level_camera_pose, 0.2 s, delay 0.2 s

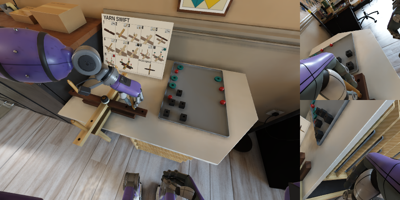R 59 482 -20, -93 15 35, 35 66 66, 4, tips 15 37 125, 21 56 125, 4 56 125, -12 57 122. L -72 379 237, -2 100 0, -100 -2 3, 6, tips 15 -35 125, 24 -56 126, 7 -56 125, -10 -43 58. Base. Head 7 56. Camera 493, 0 83 56, 100 0 0
R515620245407515535535566566004t500500500i500500500m500500500r500500500 L482595309498600500400498503006t500500500i500500500m500500500r500500500 B500500500 E500500

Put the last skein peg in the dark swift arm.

Rt501501499 L482597309499600499400499503000t501492498i499506498m500502499
